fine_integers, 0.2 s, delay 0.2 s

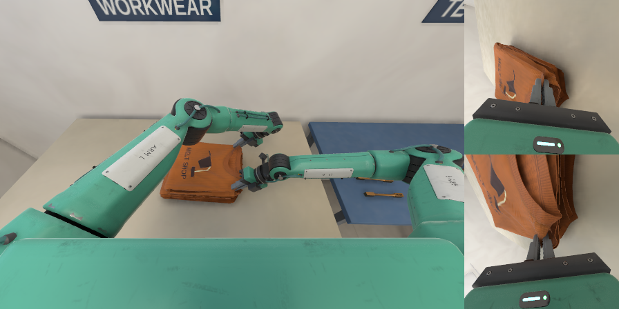R 408 -15 86, -2 71 -71, 0 -71 -71, 7. L 626 -23 91, -1 70 -71, 0 -71 -70, 4. Base. Head 0 53. Camera 130 -2 676, 60 0 -80, 0 -100 0
40815,-1490,8565,-23584,-98,209,693,62607,-2313,9073,-23592,-54,86,397,0,0,0,-3,9194

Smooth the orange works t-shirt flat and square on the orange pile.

40837,-1698,8888,-23580,-102,220,190,62635,-2531,9363,-23601,-55,79,115,0,-18,1,-2,9178
